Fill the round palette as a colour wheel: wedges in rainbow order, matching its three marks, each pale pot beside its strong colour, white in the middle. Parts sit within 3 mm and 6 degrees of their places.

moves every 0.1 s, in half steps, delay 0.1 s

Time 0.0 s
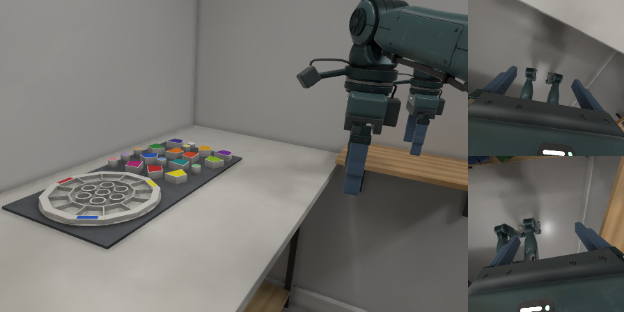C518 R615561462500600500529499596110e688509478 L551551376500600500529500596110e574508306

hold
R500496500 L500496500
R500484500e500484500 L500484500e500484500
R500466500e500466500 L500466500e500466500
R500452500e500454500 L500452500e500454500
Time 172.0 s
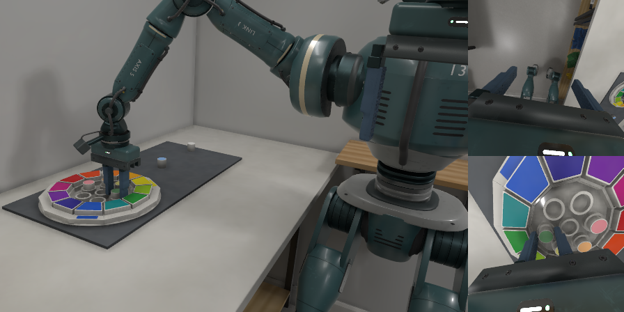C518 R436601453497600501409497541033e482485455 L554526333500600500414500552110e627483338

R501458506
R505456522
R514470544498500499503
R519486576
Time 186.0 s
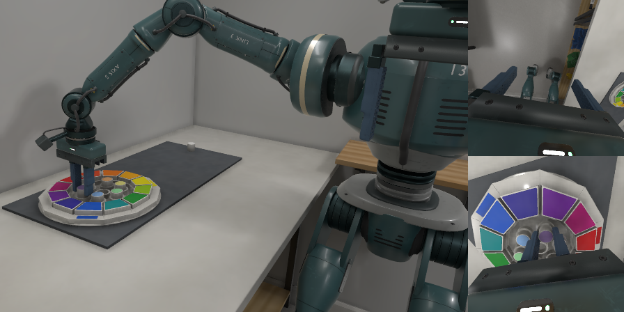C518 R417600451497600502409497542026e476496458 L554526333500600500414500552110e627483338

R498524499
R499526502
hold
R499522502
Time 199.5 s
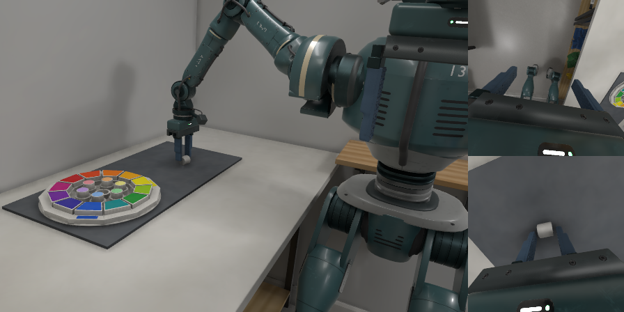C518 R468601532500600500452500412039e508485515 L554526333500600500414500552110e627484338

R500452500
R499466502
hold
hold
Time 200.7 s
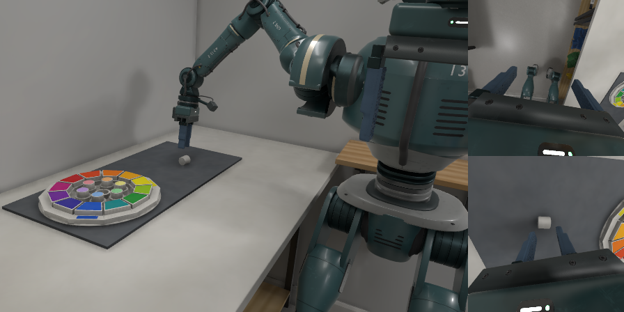C518 R469592533490598483488481403039e527488527 L554526333500600500414500552110e627483338

R503496505479434539500e555554531
R502494504481434543500e530536516
R503494505483436548500e513526510
R505494507485440554500e508526509
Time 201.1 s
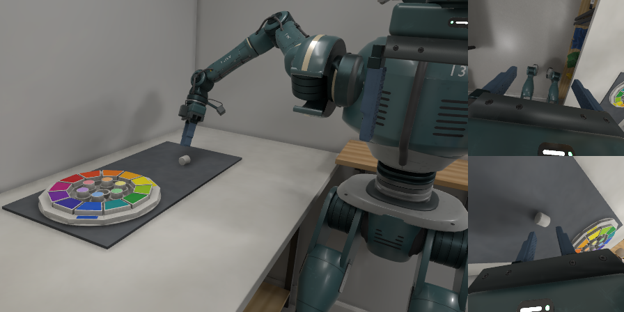C518 R470592534478589460540471413039e539500535 L554526333500600500414500552110e627484338

R505498507486444556500e510536510
R502508507491450554500e508548512
R501518506493458548500e508558512
R502522504497472533500e511552509
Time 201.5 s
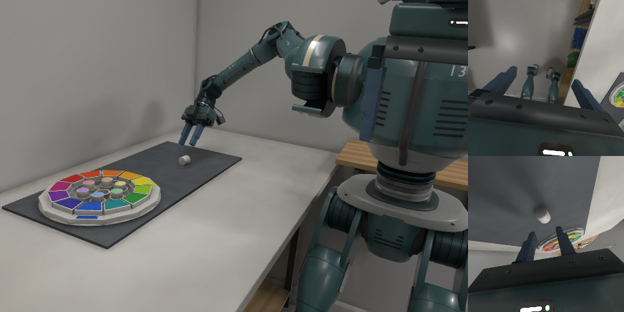C518 R471592535467574441579488440039e541507537 L554526333500600500414500552110e627483338

R502522501498486519500e506538505
R502514501
R500508500
R500504500
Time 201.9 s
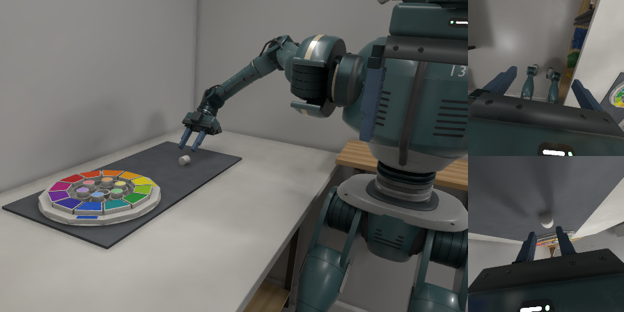C518 R471596536463567435587500451039e542516538 L554526333500600500414500552110e627483338

hold
hold
hold
R501512496
R502524491500502500500
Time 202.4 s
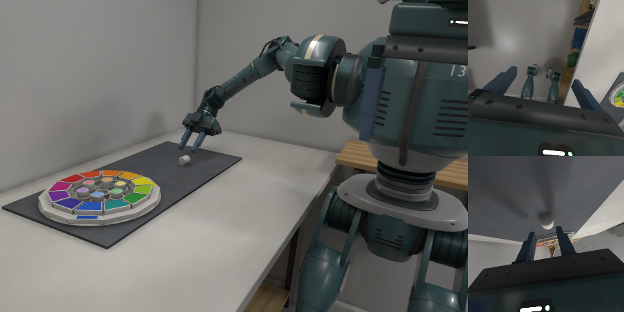C518 R471597536464567435587500451039e542516538 L554526333500600500414500552110e627483338

R497524488
R496518486
R493514487
R495510491
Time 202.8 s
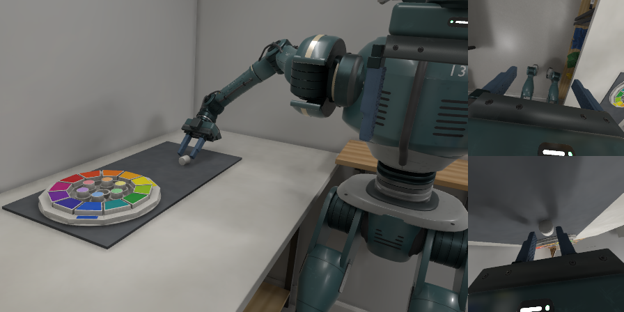C518 R471601533463567436587500450039e542518538 L554526333500600500414500552110e627483338

hold
hold
R500500500500500500460
hold
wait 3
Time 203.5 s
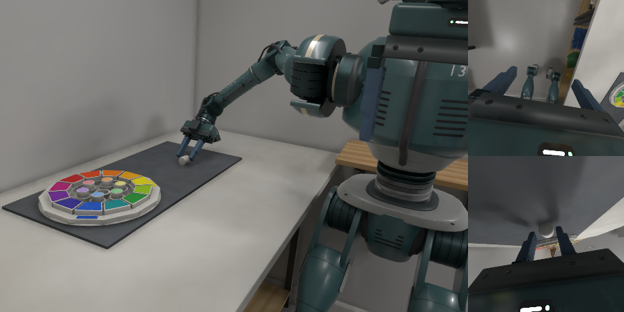C518 R470602532463567435587500450039e541519538 L554526333500600500414500552110e627483338

hold
hold
hold
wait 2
R500480500
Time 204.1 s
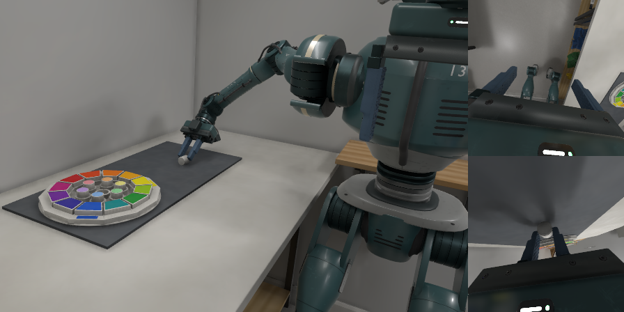C518 R470602532463567435587500450026e541519538 L554526333500600500414500552110e627483338

R500464500504500498500
R503470500513500493500e486438492
R503488500525500484500e465420483
R503500500540500475500e444406471
